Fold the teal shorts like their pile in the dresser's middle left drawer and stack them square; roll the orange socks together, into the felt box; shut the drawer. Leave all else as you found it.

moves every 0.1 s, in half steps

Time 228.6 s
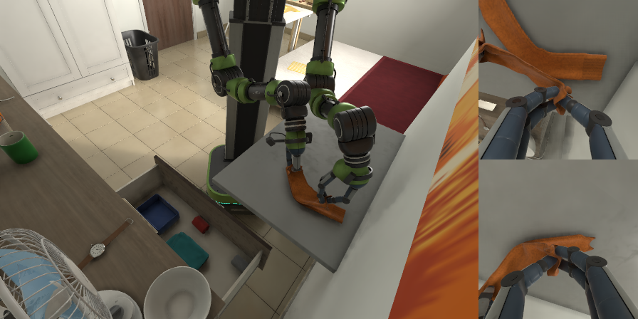C547 R556639377519598501498500600000t500490645i512504646m488504646e498613461 L575638345474596493580517442000t500507645i512493645m488494647e579606443

R498498504
hold
hold
hold
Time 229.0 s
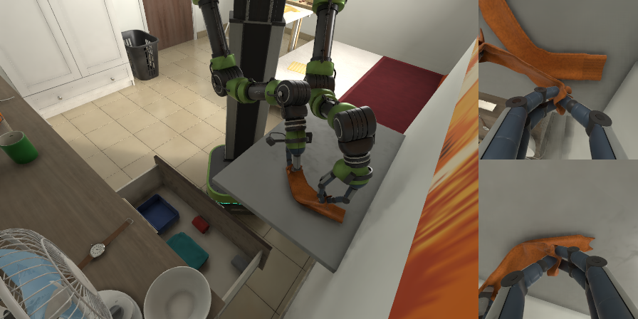C547 R556639377519598501497500600000t500490645i512504646m488504646e498613461 L575638346474596493580517442000t500507645i512493645m488494647e579606443

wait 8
R501504503 L502504505500498500500
R503508503499500502500 L504510506
R506512507 L508516508
R508514508 L509518508498498499500
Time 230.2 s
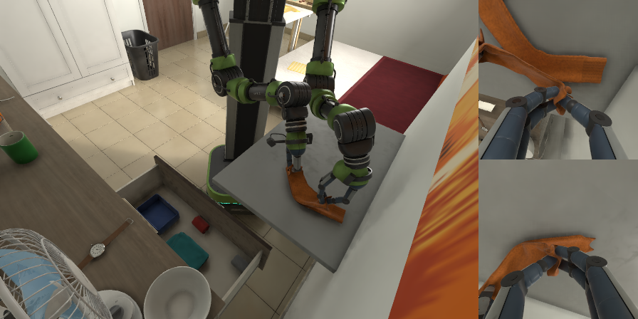C547 R556640377518598501497500600000t500490645i512504646m488504646e498613461 L576640346474596493580517443000t500507645i512493645m488494647e580606443

R509516508499498502500 L511518509
R509516508498498504500 L511518509498498499500
R509518508500498504500 L511518509499498497500
R511518509500498504500 L513518510499496497500
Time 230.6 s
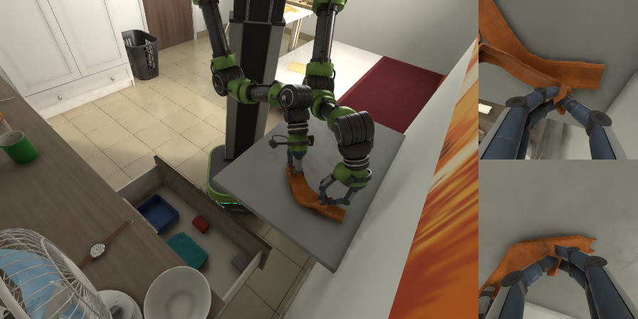C547 R558643379516599501496500600000t500490645i512504646m488504646e499614462 L578643347475596492581516443000t500507645i512493645m488494647e580608445

R512518507500498504500 L513518510
R512518507498498504500 L515518511499496497500
R510518507498498504500 L513518510
R509520508500498504500 L511520509497498497500
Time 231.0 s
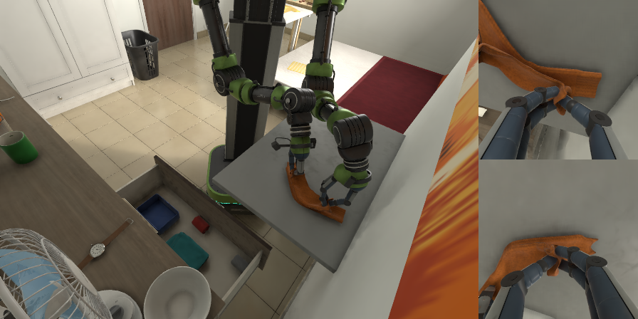C547 R560646379514599501495500600000t500490645i512504646m488504646e500614463 L580646349476597491582515445000t500507645i512493645m488494647e581609447

R509522508499498506500 L509522508
R508522508499498506500 L508522508499498497500
R507520505 L506520507498498499500
R501518503500500504500 L503516503
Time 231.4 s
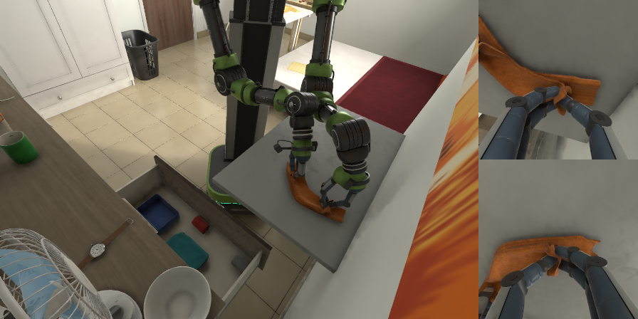C547 R561650380511599501494500600000t500490645i512504646m488504646e501613463 L581650350477597490583514445000t500507645i512493645m488494647e581611449

R499514502 L500514504
R499512502498500504500 L499512502
hold
hold
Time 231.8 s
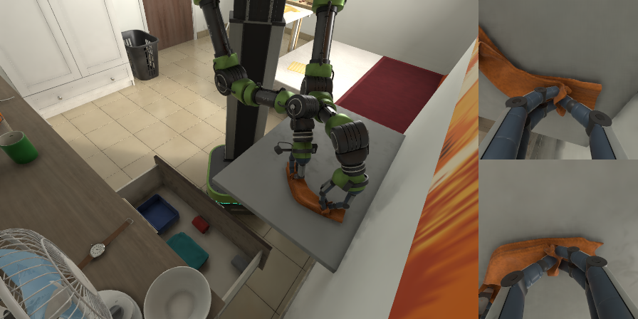C547 R561652380509600500494500600000t500490645i512504646m488504646e501613463 L582652350477597490583514446000t500507645i512493645m488494647e581611450

R499500502500500500500
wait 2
L502500501501500498500i500513494
L504498500503500497500t500489493i500504497m500509494
L506498496t500509499i500488501m500490499
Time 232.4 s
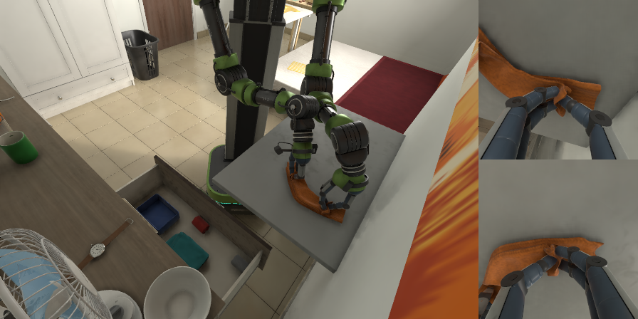C547 R561653380509600500494500600000t500490645i512504646m488504646e501613463 L582652349478597490583514446000t500507645i512493645m488494647e581611450

L507498494504500495500t500523500i500480501m500481499
L507498494t500524501i500477502m500480500
L509496495502500494500t500519501m500480500
L509496495t500508500i500492500m500489500
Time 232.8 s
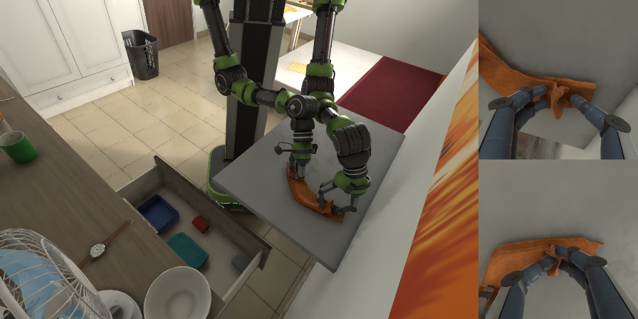C547 R561653380509600500494500600000t500490645i512504646m488504646e501613463 L583652348480598492583513446039t500529645i512472647m488475646e582610448

L509496495504500495500
L509496495
L506494496503500497500
L504486500498500499500
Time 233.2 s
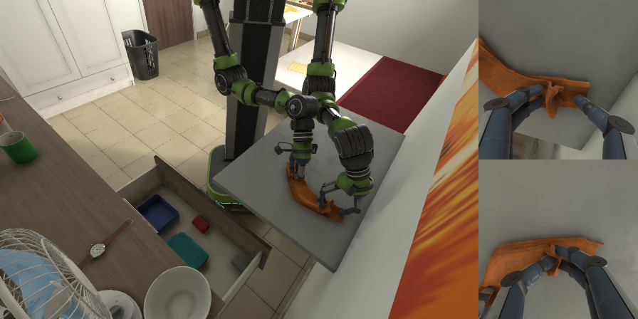C547 R561653380509600500494500600000t500490645i512504646m488504646e501613463 L585652347482598494583512446046t500532645i512469646m488469646e582608446

L502476505495500502500
L502470510491500505500
L502468510491500505500
L501476507494500504500
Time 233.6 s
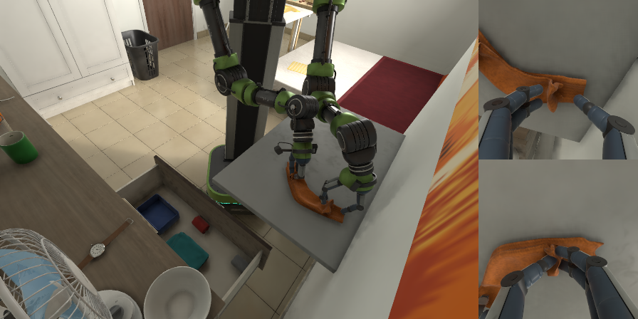C547 R561652380509600500494500600000t500490645i512504646m488504646e501613463 L586648348480598491583512446046t500532645i512469646m488469646e582609448

hold
L498494504
hold
hold
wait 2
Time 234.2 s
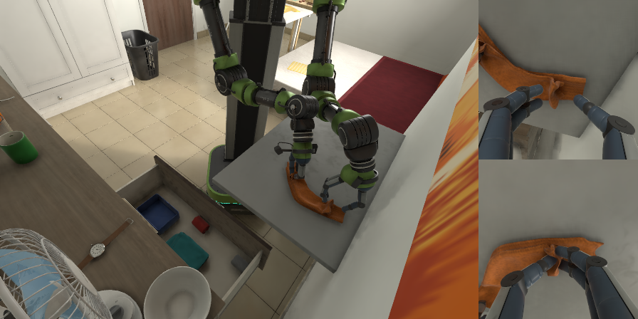C547 R561652380509600500494500600000t500490645i512504646m488504646e501613463 L586647348479597490583512446046t500532645i512469646m488469646e583610448

hold
R498498506t500518490i500487493m500486492 L509488526495504502500t500508500i500492500m500492500
R498500510499500502500t500504496i500502498m500501497 L520478550492506503500t500516500i500484500m500484500
R498500514t500486500i500518500m500517500 L528470571489510506500t500524500i500476500m500476500
R499498517t500478501i500525501m500524501 L531466579489510506500t500520500i500479500m500479500
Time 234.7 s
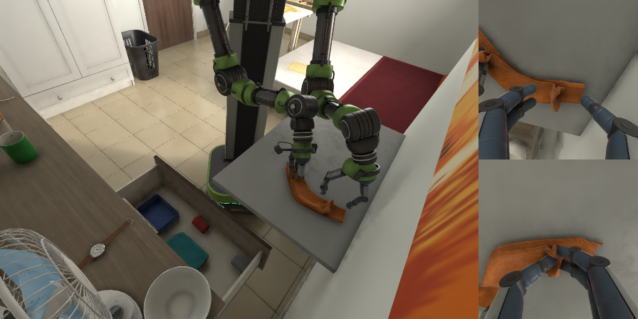C547 R561653381508600500494500600002t500489643i512508645m488508645e501614464 L588644354477596487581511443074t500546646i512455647m488455647e584613455

R497498516499500502500t500477502i500523501m500526501 L530466581489512506500t500513500
R497500516501500503500t500487501i500515501m500516501 L530470581489512506500
R497500512500500504500t500496500m500507500 L528482580487512505500
R498500510500500504500i500502500 L528496582487512505500
